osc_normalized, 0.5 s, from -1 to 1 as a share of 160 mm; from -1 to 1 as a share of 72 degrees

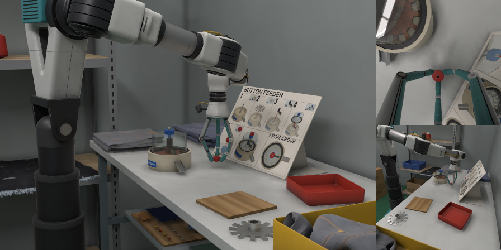R 614 38 35, -1 0 -100, 97 -23 -1, 26, tips 0 -20 200, 17 9 199, -17 9 199. Base. Camera -539 -1318 467, 59 79 -17, 80 -60 0

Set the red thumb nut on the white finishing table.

[0.000, -0.001, -0.071, 0.000, -0.001, -0.008, 0.65, 0.000, -0.076, 0.018, 0.064, 0.045, 0.021, -0.062, 0.063, 0.021, 0.000, 0.000, 0.000]
